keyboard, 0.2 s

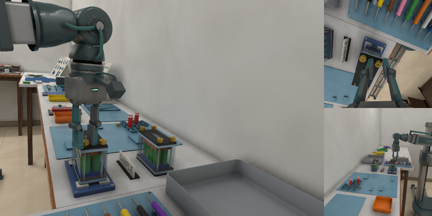R -149 170 454, 0 100 0, -60 0 -80, 22. Base. Camera 1086, 2 19 98, 100 -9 0

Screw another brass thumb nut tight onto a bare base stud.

> q23
